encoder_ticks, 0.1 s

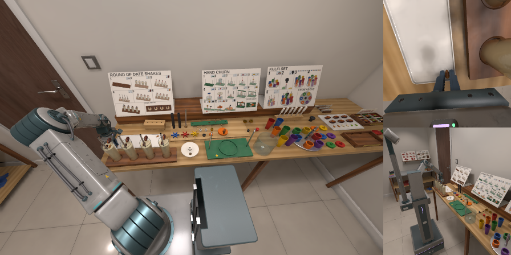R joints 38 56 -29 87 34 46 104, 375 -489 16, 0 0 -100, 7 100 0, 11. Torso joints 524. Base. Head -95 47. Camera -83 70 736, -6 -69 -73, -100 8 0
2483,2686,1715,3035,2434,2575,3227,11,524,0,0,2048,970,2577

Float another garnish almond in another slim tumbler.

2483,2686,1715,3035,2434,2575,3227,8,524,0,0,2048,972,2577
